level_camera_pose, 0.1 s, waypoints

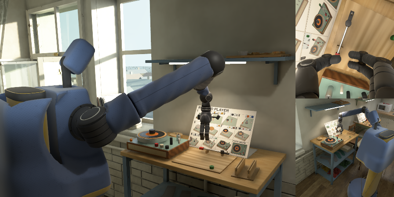R 345 515 1615, -1 100 0, -34 0 -94, 17, tips 0 -21 159, 15 19 160, -15 19 160. Base. Camera 623, 0 15 99, 100 3 0
R586629654499600500466500406017t500500500i500500500m500500500 B500500500

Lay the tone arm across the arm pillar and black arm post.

R599634650501600500440500420018
